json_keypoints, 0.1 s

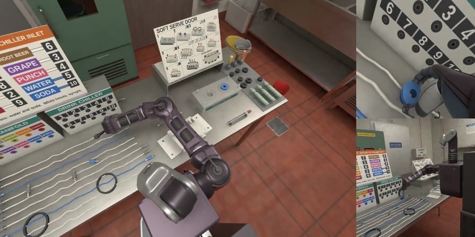R 582 85 848, 0 0 -100, 100 0 0, 44, tips 13 10 105, 20 66 105, 6 67 105, -8 34 50, -18 33 45. Base. Camera 29 27 1703, 42 -30 -86, -52 -85 4
{"arm": {"points": [581.3, 84.3, 968.5, 549.8, 84.5, 848.4, 613.5, 84.5, 848.6], "thumb": [12.7, 10.2, 104.6], "index": [20.0, 66.3, 105.1], "middle": [5.7, 66.7, 104.8], "ring": [-8.2, 33.5, 50.3], "little": [-17.7, 33.1, 45.3]}, "base": [0.0, 0.0, 0.000]}

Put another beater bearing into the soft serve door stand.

{"arm": {"points": [580.8, 83.6, 989.9, 556.9, 83.8, 869.8, 605.6, 83.8, 870.0], "thumb": [13.5, 25.9, 102.6], "index": [19.1, 57.9, 104.1], "middle": [5.5, 58.3, 103.1], "ring": [-8.2, 33.6, 49.2], "little": [-17.4, 33.0, 44.3]}, "base": [0.0, -0.1, 0.000]}
